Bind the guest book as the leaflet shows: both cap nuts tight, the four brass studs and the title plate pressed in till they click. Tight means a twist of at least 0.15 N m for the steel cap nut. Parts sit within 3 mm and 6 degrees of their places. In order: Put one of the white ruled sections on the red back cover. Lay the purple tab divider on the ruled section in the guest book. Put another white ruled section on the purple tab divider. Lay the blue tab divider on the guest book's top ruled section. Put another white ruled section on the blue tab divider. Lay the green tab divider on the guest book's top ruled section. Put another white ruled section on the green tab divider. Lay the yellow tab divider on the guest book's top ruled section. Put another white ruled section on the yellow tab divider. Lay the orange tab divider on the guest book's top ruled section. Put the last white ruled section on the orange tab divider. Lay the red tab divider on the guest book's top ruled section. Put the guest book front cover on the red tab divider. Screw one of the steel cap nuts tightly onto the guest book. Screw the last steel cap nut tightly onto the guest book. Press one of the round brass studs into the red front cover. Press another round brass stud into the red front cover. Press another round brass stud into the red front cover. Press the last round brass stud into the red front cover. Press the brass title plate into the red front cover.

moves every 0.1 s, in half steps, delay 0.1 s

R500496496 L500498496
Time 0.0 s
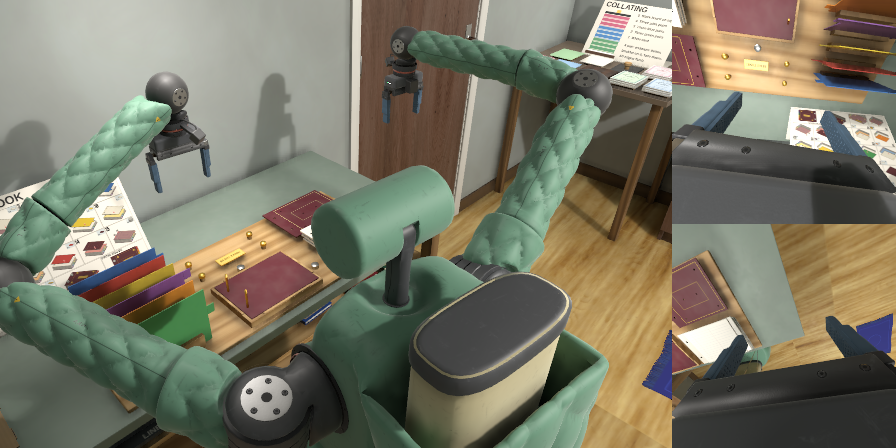C535 R548669630500600500579500561110e642619545 L410665526500600500421500438110e351664429

R500492496 L500492496
R500482496e485482509 L500482496e503490508
R500466496e487466509 L500466498e503474508
R500450496e487454509 L500452496e503460508
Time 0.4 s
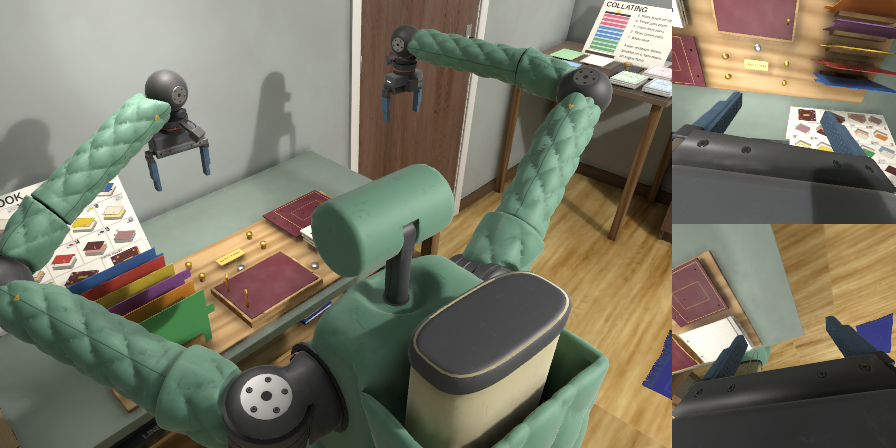C535 R548667630500600500579500561110e642618544 L410662526500600500421500438110e351663429

R502442496e485452509 L502444496e505456510
R502442498e483452509 L500444496e505458512
R500448498e483452509 L500448498e505460510
R500460496e485458511 L500460498e503466508
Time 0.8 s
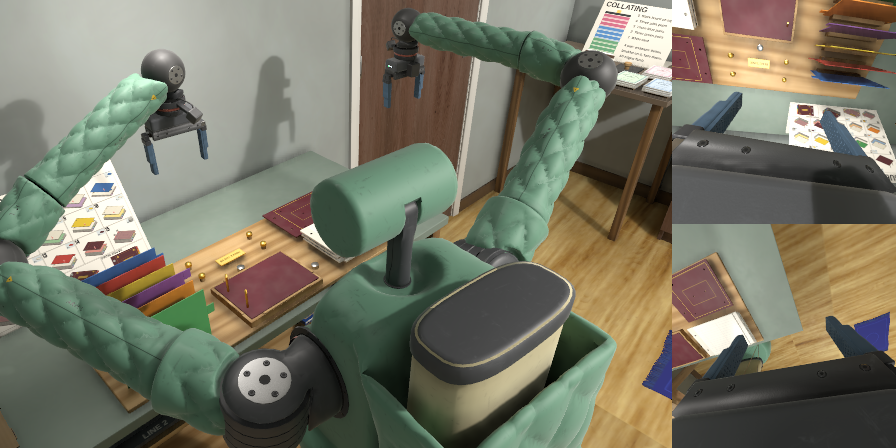C535 R548656630500600500579500561110e642609544 L410651525500600500421500438110e351653429

R500460496e487458511 L500462498e503466508
R500452496e485454511 L500456496e503462508
R500450496e485452509 L500452496e503460508
R500452496e485454509 L500454496e503462508
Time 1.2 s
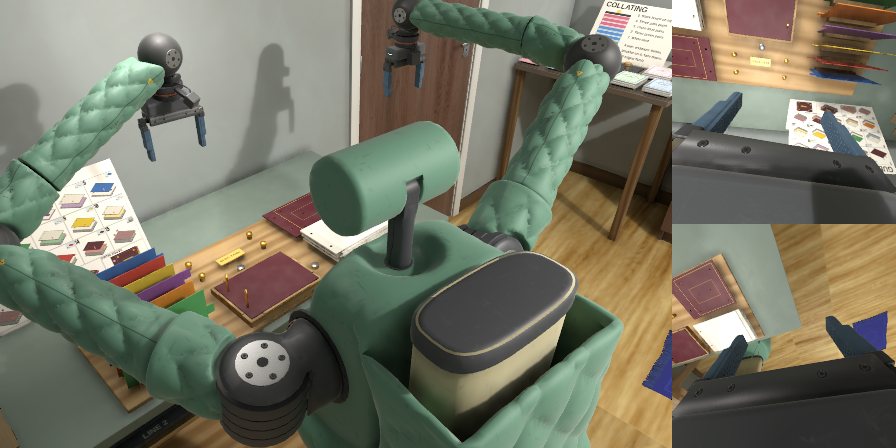C535 R548647630500600500579500561110e642600544 L410643526500600500421500438110e351644429

R500454496e485454511 L500456496e503464510
R500458496e485454511 L500458496e503464508
R500470496e487462511 L500470496e500472506
hold
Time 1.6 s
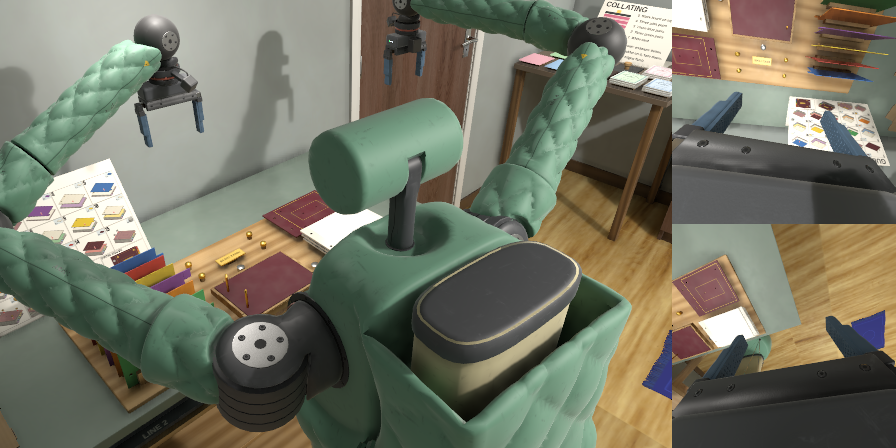C535 R548639630500600500579500561110e642591544 L410635526500600500421500438110e351635429

hold
R500496498 L500498498
hold
hold
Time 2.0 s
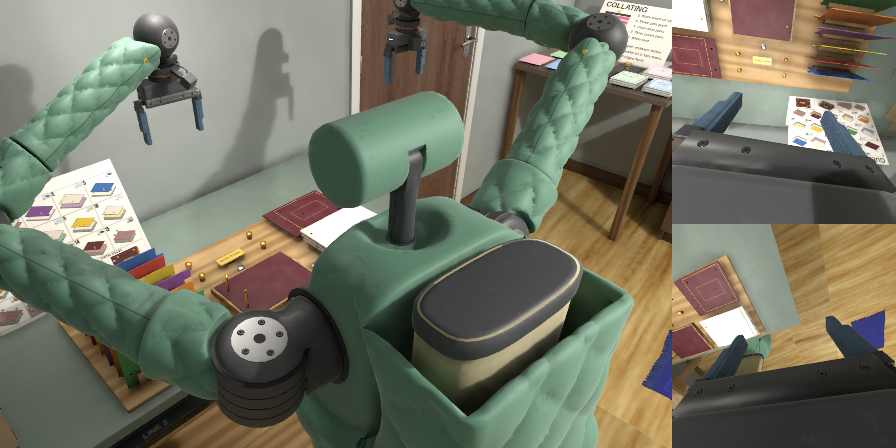C535 R548638631500600500579500561110e642589545 L410634526500600500421500438110e351633428

hold
B495498501
B485494503
B474490506
B465487508
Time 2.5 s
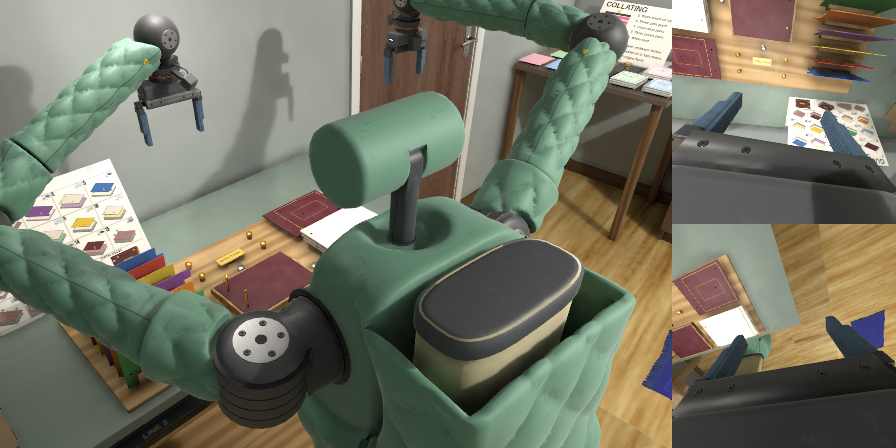C535 R548639630500600500579500562110e644589543 L411635524500600499421500438110e353633426

B455483509
B447479511
B441477512
B437475513
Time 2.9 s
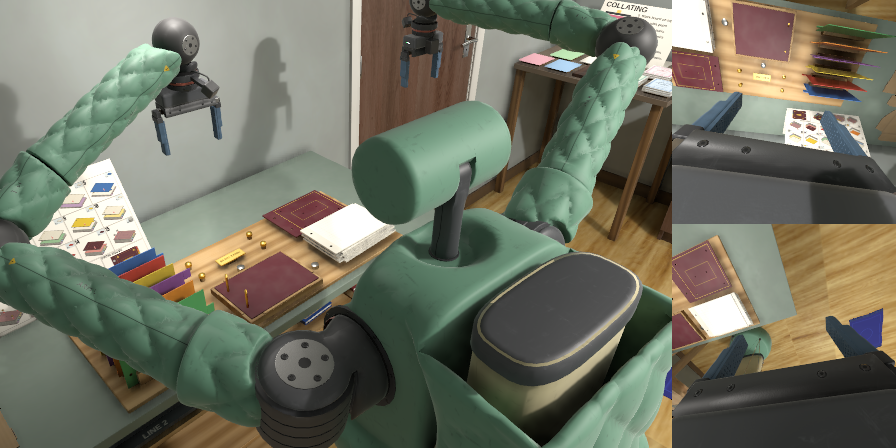C535 R560638620500600500577500564110e657589536 L425634511500600500423500436110e368633412

B436475513
B433474514
L500496496 B436475513
B440477513
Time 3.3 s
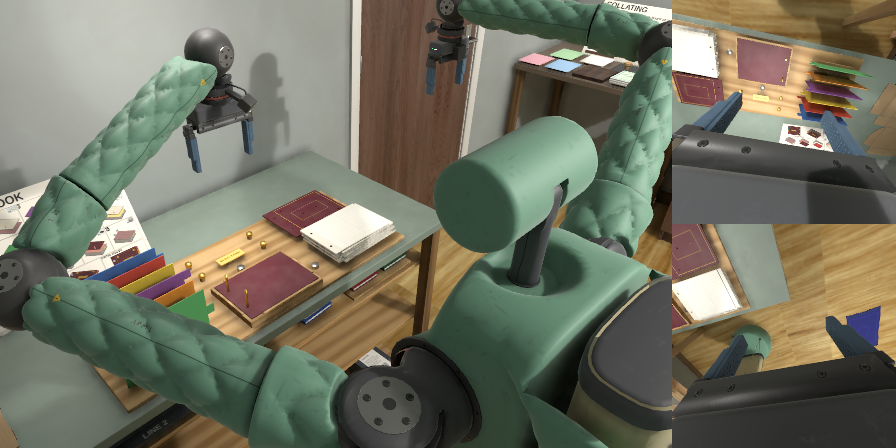C535 R575638606500600500575500567110e676589527 L445634493500600500426500433110e392633392

R498498498 B444478512
B452482510
B460485508
B472489506
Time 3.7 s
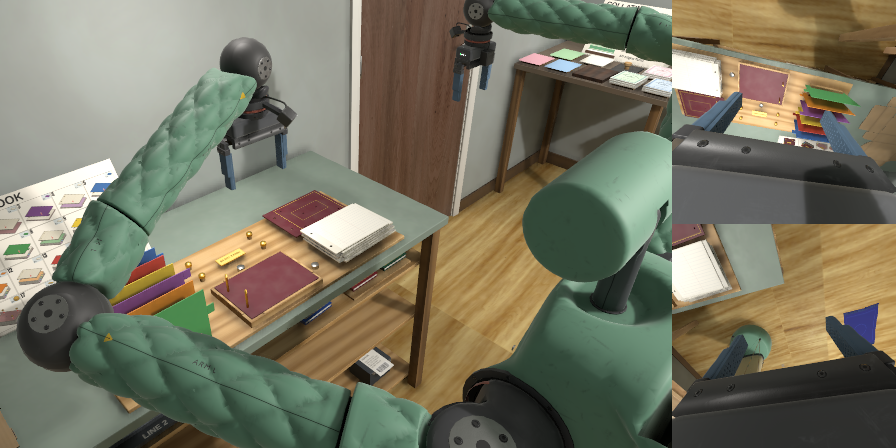C535 R590638595500600500572500569110e692588519 L463634477500600500428500431110e414634374

B481492504
hold
hold
hold
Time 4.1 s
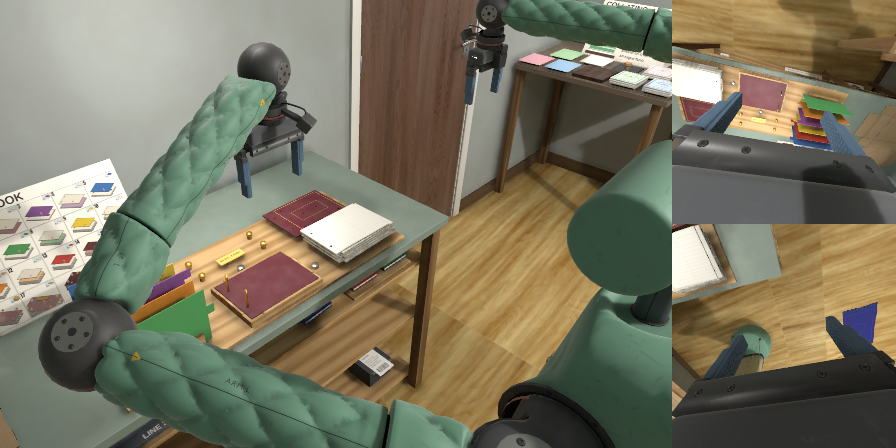C535 R595638591500600500571500570110e697588517 L470634471500600500429500430110e422634368

hold
hold
hold
hold
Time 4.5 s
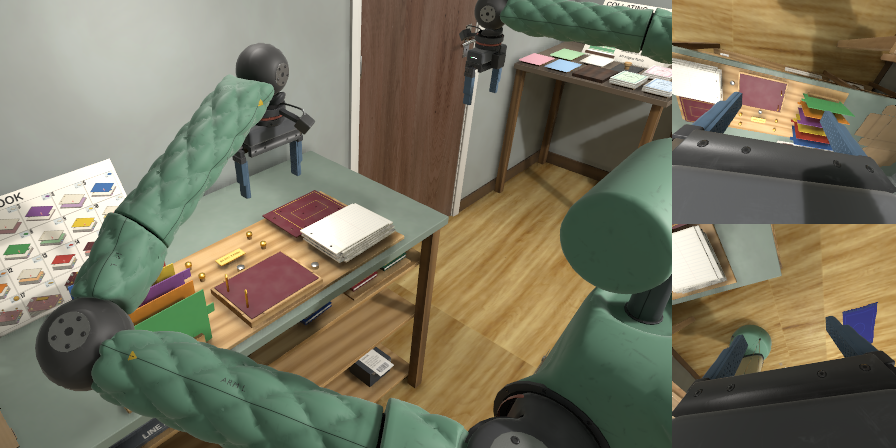C535 R595638591500600500571500570110e698589517 L470634472500600500429500430110e422633368

hold
hold
hold
hold
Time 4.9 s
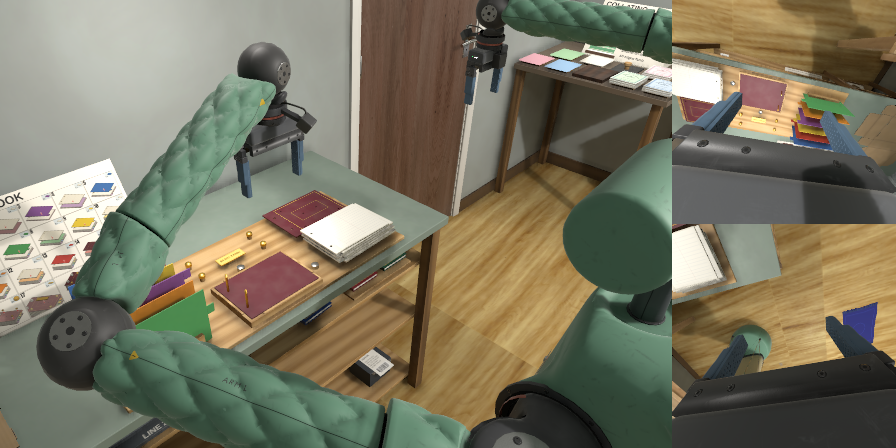C535 R595638591500600500571500570110e698589517 L470634472500600500429500430110e422633368

hold
L504498498500500498500
L508500499502500496500
L512500499503498492500e500506504
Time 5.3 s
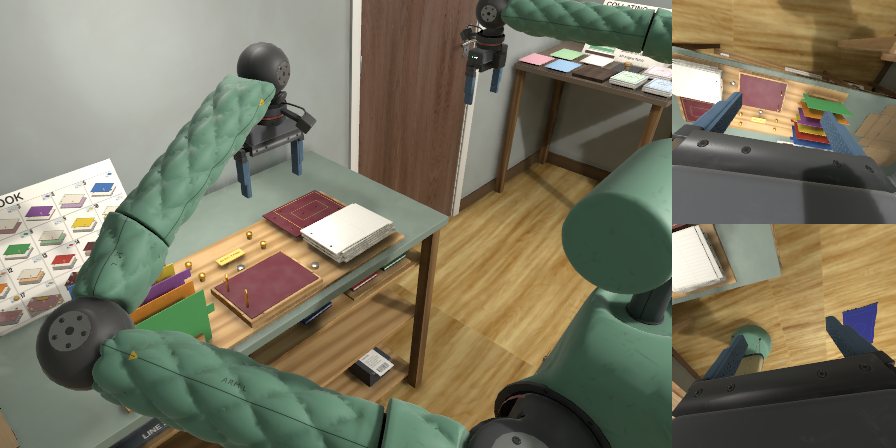C535 R595638591500600500571500570110e698589517 L470634472500600500429500430110e422633368

L518500501503496488500e500500500
L522500503503496484500e500502502
L528502504503496482500e500504504
L534502504505494478500e500506504
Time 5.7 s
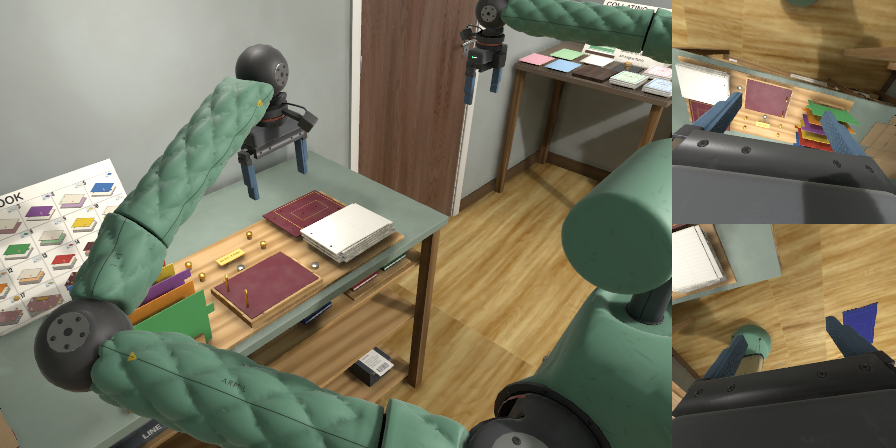C535 R595638591500600500571500570110e698589517 L473635473508600502430507429110e422633368

L540498505504492474500e500504502
L544496505504490470500e498506496
L547492507504490466500e498506496
L551488507504488462500e498506496
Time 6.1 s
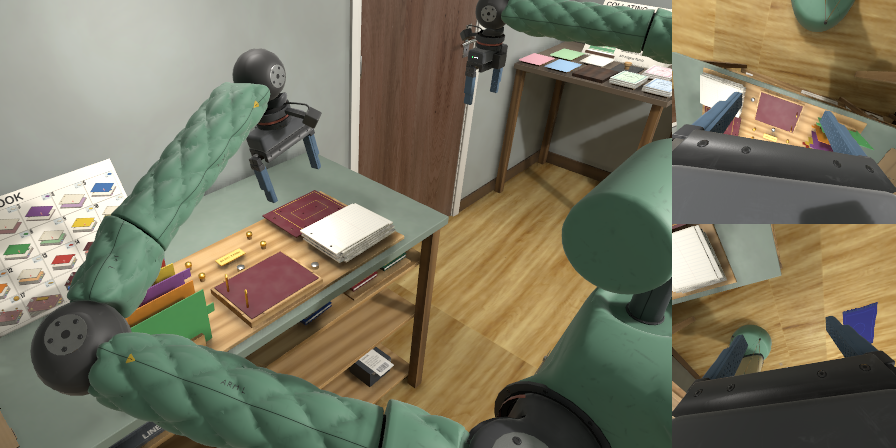C535 R595638591500600500571500570110e698589517 L481635474525597505437520425110e421633366

L555482508501484460500e498508496
L557474508499482456500e498506494
L557466510497480450500e498506494
L553458513495476446500e498506494
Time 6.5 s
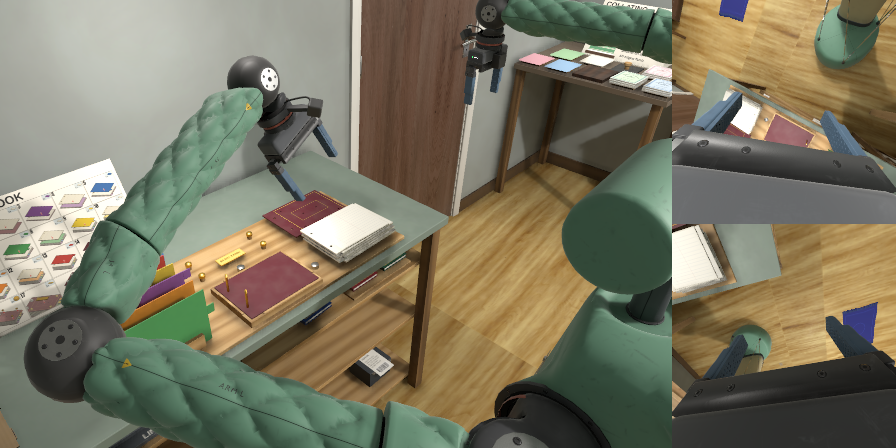C535 R595638591500600500571500570110e698589517 L492632477550586510453537420110e420633363

L549450515492474444500e498506494
L545442517490472441500e497506492
L537434522486468437500e497506492
L526426526482466435500e495512488
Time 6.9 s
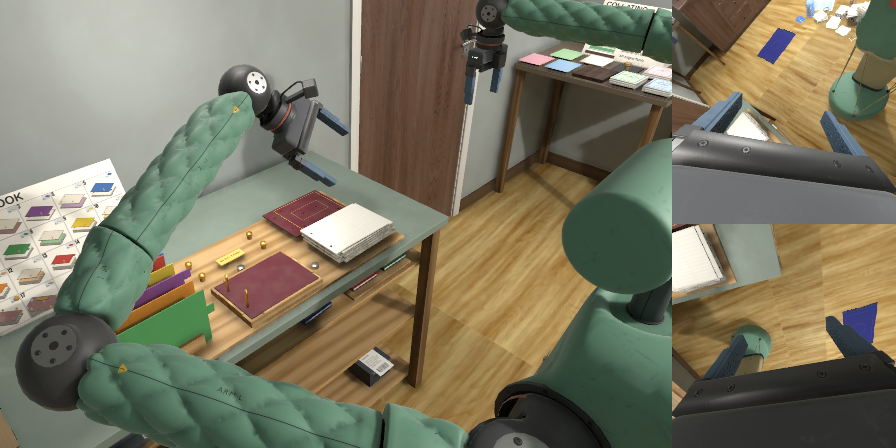C535 R595638591500600500571500570110e698589517 L503623480577562517484544412110e420632359

L512422531480466433500e495512488
L498420536476464431500e497506490
L481416541471462428500e497506488
L463418546467460424500e495512484
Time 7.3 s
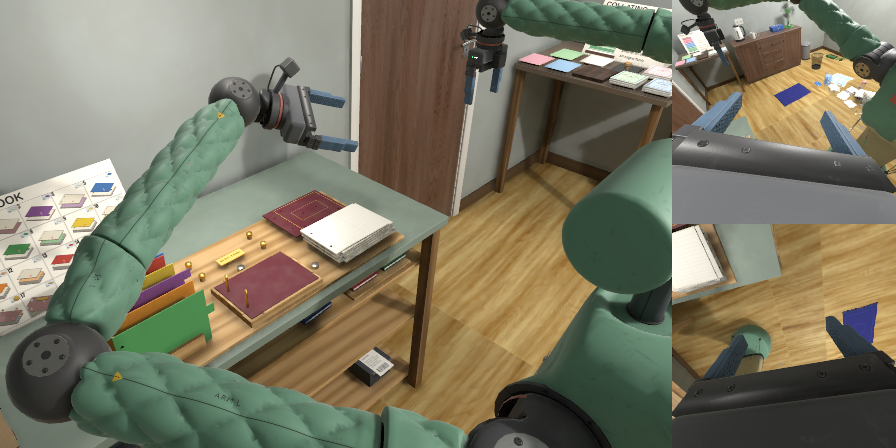C535 R595638591500600500571500570110e698589517 L506608487591526531524528407110e419632355

L445428552463460422500e495512484
L428440557459460420500e495512484
L412454558457460423500e497508490
L394470561453458421500e497508488
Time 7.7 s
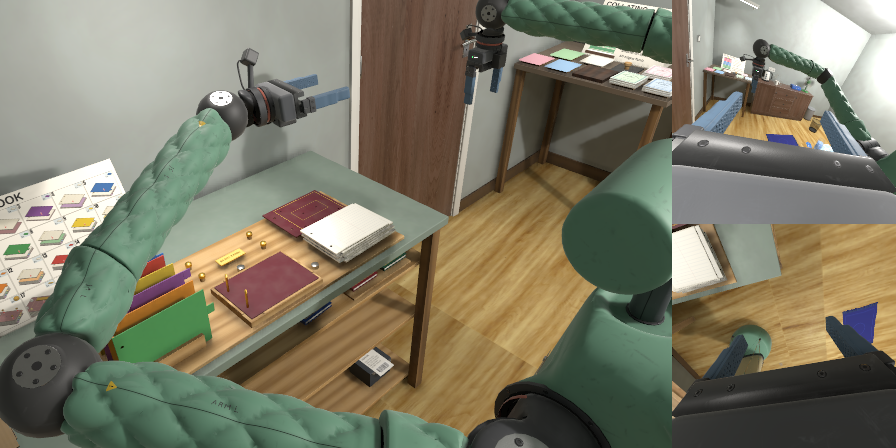C535 R595638591500600500571500570110e698589517 L496594498583490555553483417110e418632350

L381490556453458419500e497508486
L375512552451458419500e497508486
L369534545449458419500e497510488
L360558539447458419500
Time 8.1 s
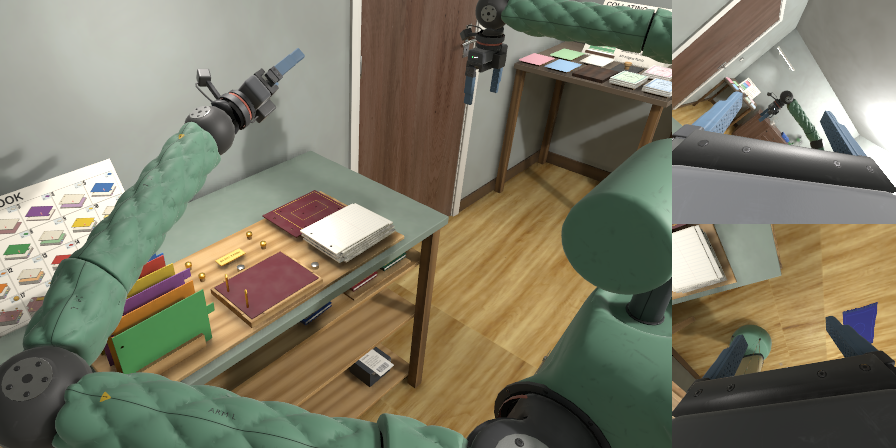C535 R595638591500600500571500570110e698589517 L473591511552474581547429447110e417632345

L362578531449456427500
L361598523450454437500e498512496
L360616511448452447500e498514500
L366626499449454455500e498514504
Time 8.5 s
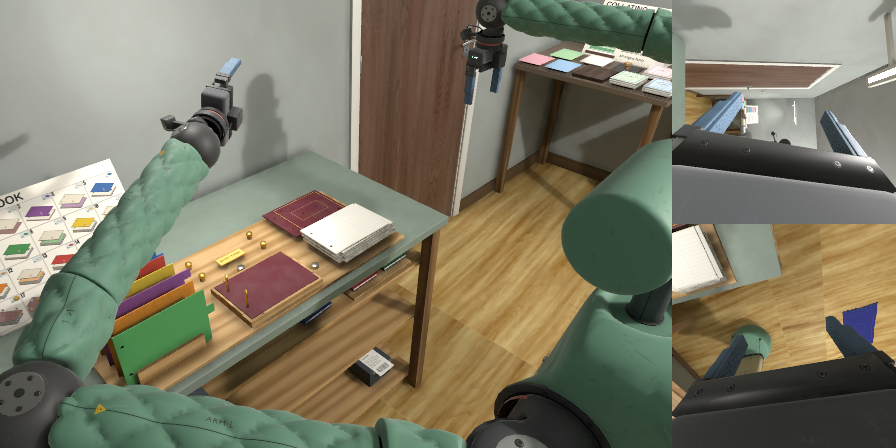C535 R595638591500600500571500570110e698589517 L445607518514490598511401488110e417634341

L379624486450458463500e498514506
L390612477452460469500e499516510
L398598467452462475500e499514514
L407586460455466481500e499514518
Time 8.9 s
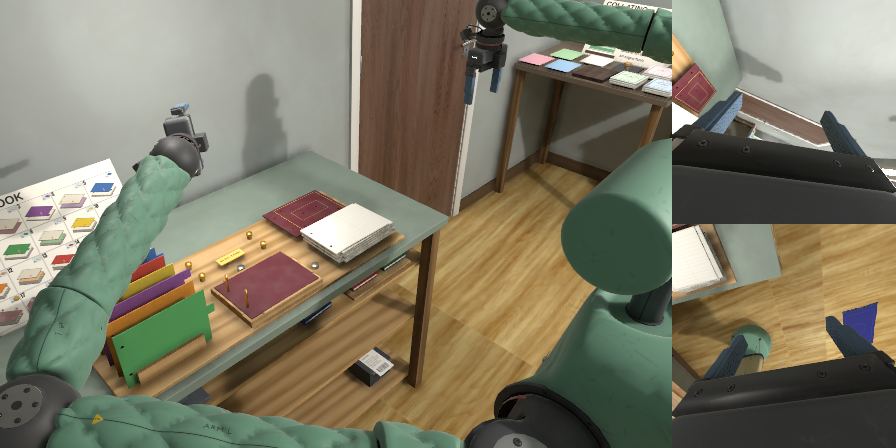C535 R595638591500600500571500570110e698589517 L419632517486525596481404522110e416637339

L419578451455470483500e499516520
L428578445455472483500e499518522
L440572440457476483500e499514522
L450566437457478483500e501508518
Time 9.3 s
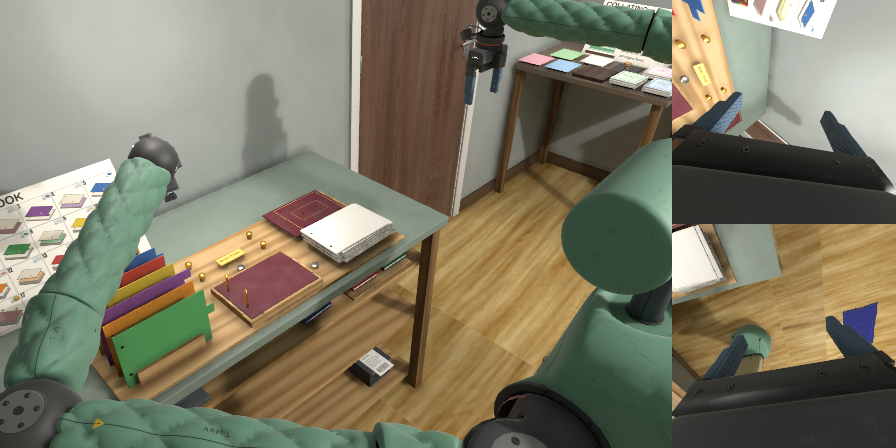C535 R595638591500600500571500570110e698589517 L402649508473555579462419544110e416640340

L462560434459482481500e501510518
L468554432459484481500e500518524
L476546433461486482500e500518524
L484542435463490482500e501510520
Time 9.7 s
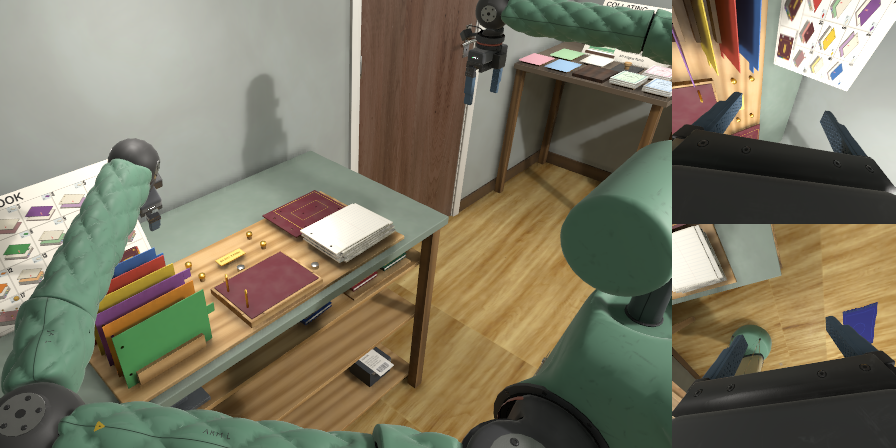C535 R595638591500600500571500570110e698589517 L393662495473579555446440559110e416641340

L488538437465492482500e501512520
L492528438469492482500e501510518
L496522442471494484500e499512522
L498520444473496484500e499514522
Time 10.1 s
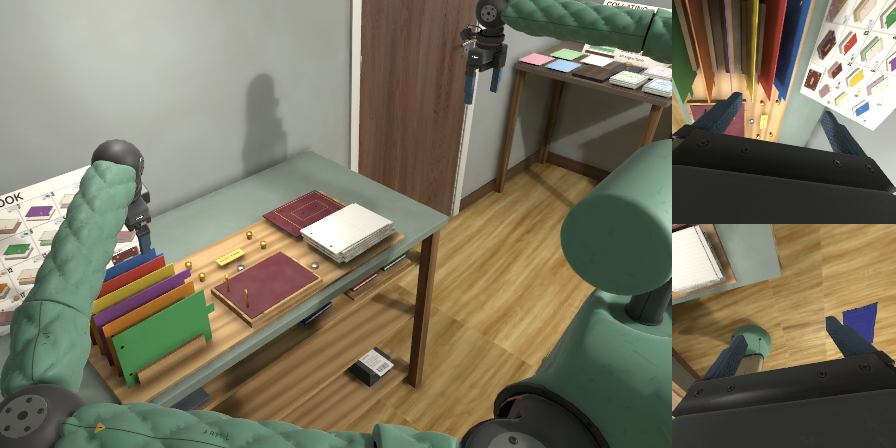C535 R595638591500600500571500570110e698589517 L390671483481593532435463567110e416643341

L501514450475498486500e501508518
L501512454477498487500e501512522
L503506458479498487500
L504502464483498489500
